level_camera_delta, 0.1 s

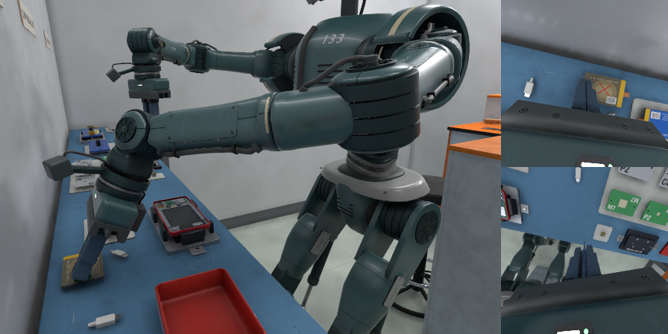R -258 133 858, 1 100 0, -80 0 60, 9. L -244 263 408, -45 87 -22, -45 -1 89, 0. Base. Camera 290, -1 28 96, 100 2 0

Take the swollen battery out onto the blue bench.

R500500500500500500491 L500502500 B500500500
